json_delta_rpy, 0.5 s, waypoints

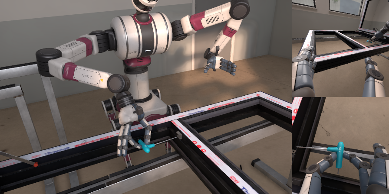R 759 -233 715, 49 13 -86, 26 -97 0, 14, tips 0 -18 145, 23 87 141, 0 13 147, -23 86 141. L 469 335 811, 90 -42 -13, -43 -90 1, 126, tips 0 76 145, 23 -74 147, 0 -74 147, -23 -74 147. Camera 1382 -423 1185, -86 30 -41, 36 93 -8

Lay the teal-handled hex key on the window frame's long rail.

{"right": {"position": {"x": -22.0, "y": 99.6, "z": 37.6}, "rotation": {"roll": -2.2, "pitch": 0.1, "yaw": -7.2}, "grip": 0.00, "thumb": {"thumb_x": 0.0, "thumb_y": 7.7, "thumb_z": -2.6}, "index": {"index_x": 0.0, "index_y": -6.3, "index_z": 3.3}, "middle": {"middle_x": 0.0, "middle_y": -12.8, "middle_z": -5.5}, "ring": {"ring_x": 0.0, "ring_y": -4.1, "ring_z": 2.2}}, "left": {"position": {"x": 0.1, "y": 0.1, "z": -0.3}, "rotation": {"roll": 0.0, "pitch": 0.1, "yaw": 0.0}}}
